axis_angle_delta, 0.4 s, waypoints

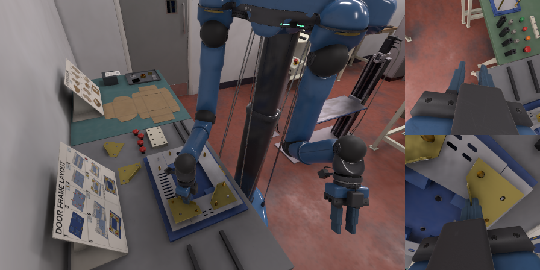R 477 -55 67, 0 1 -100, 97 24 1, 2. L 395 446 285, 48 33 -81, 57 -82 0, 30. Base. Camera 874 281 861, -64 -43 -64, -58 81 3

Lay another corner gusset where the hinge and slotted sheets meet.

right position: 0.0 0.0 -1.0; rotation: -0.30 -0.95 -0.08 0.3; gripper: 0.0
left position: 0.1 0.0 0.0
base: 0.0 0.0 0.1
